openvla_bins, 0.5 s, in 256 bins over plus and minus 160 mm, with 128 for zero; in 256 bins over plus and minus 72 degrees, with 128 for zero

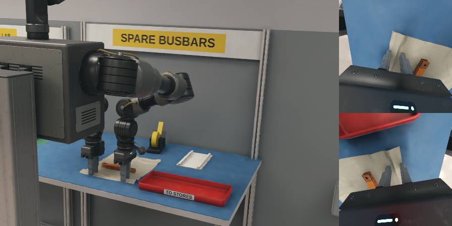R -181 262 1529, -4 97 23, -36 20 -91, 25. L -322 244 1581, -4 97 23, 36 -20 91, 24. Base. Camera 1514, 4 -97 -23

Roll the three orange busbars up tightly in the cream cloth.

129 127 131 128 128 128 37 129 128 131 129 128 128 36 128 128 128
